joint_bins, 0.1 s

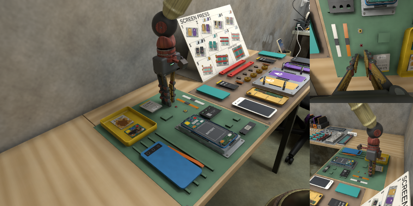R joints -2 49 31 65 0 35 31, 706 28 21, 0 0 -100, 47 88 0, 18. Torso joints 340. Camera 479 691 437, 34 -78 -52, -93 -35 -9

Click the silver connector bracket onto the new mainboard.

128 128 128 128 128 128 128 36 128
